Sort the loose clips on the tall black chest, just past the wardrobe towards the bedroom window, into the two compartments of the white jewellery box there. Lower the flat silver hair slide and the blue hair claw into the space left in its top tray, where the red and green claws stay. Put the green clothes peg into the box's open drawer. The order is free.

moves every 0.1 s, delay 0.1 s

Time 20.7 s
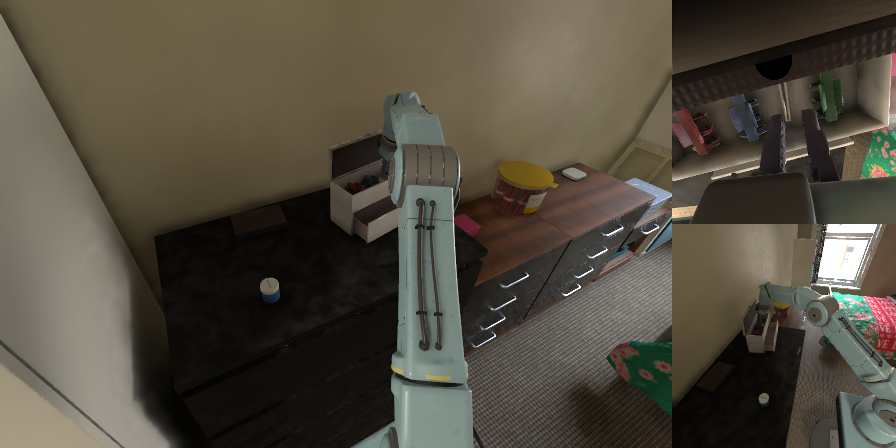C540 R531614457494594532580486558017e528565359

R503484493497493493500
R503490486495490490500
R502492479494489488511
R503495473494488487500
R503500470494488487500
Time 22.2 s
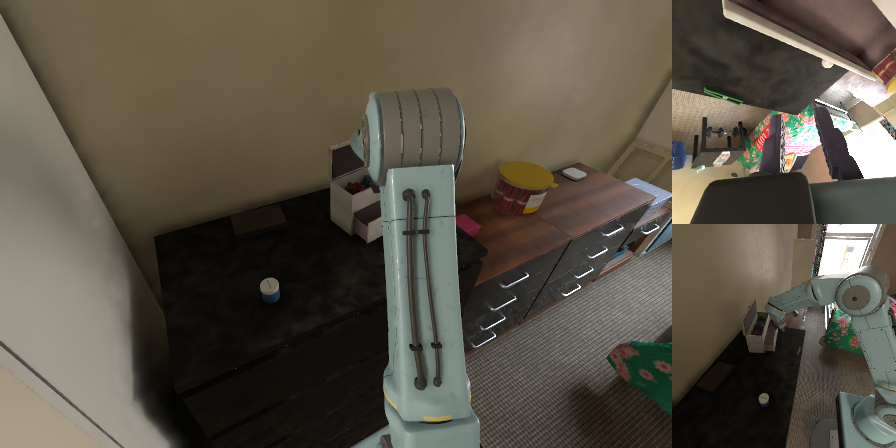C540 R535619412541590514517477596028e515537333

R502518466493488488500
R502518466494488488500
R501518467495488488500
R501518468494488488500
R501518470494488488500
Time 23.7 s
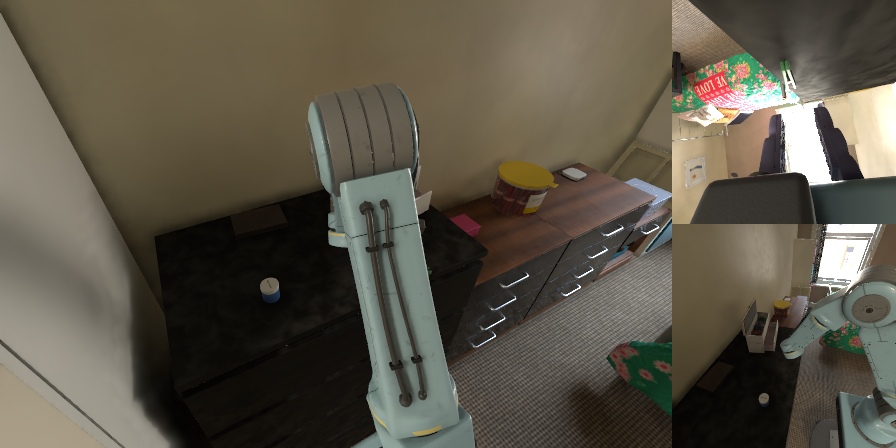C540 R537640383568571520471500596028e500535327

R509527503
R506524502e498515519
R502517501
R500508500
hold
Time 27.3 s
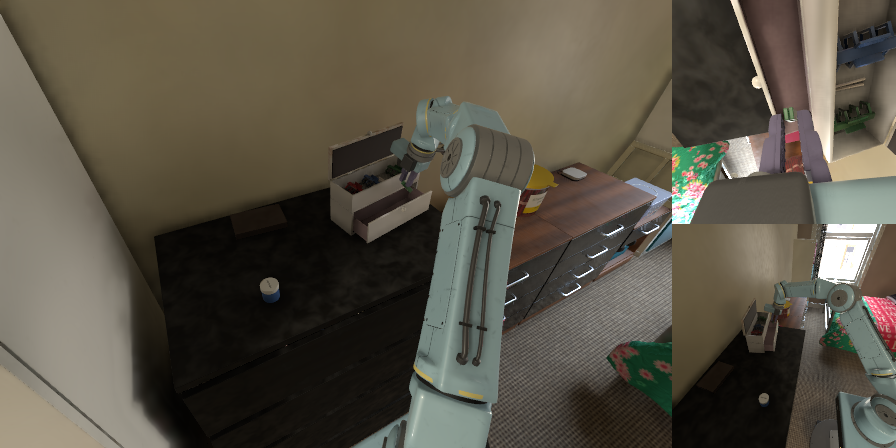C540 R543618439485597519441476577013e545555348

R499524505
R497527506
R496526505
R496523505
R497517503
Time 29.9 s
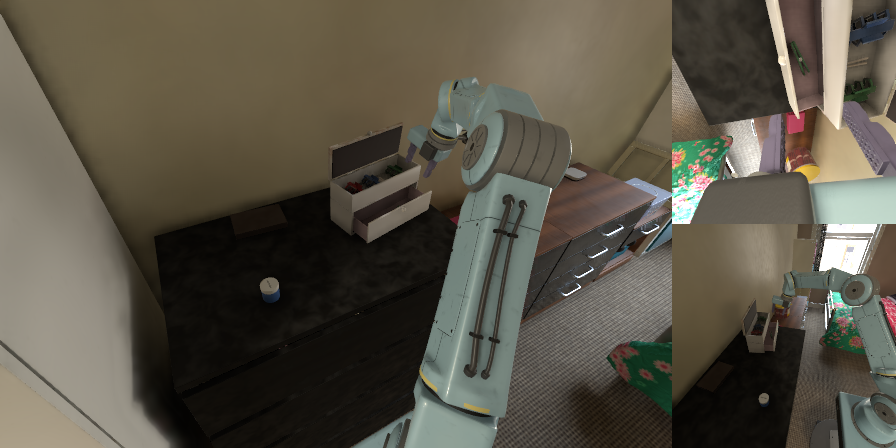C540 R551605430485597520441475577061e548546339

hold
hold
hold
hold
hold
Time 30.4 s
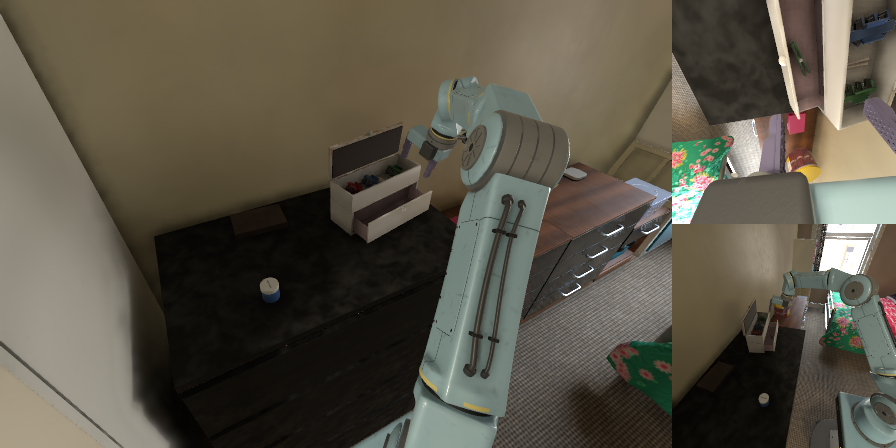C540 R551606430485597519441476577072e548547340

hold
hold
hold
hold
hold
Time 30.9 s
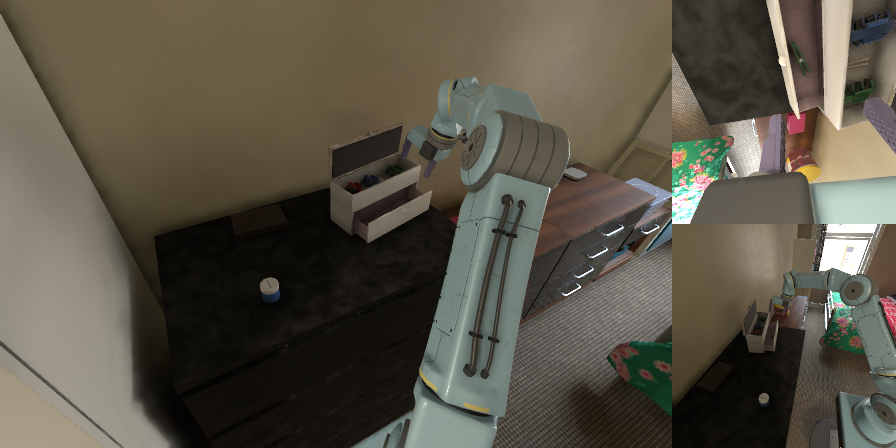C540 R551606430485597519441476577072e548547340

done
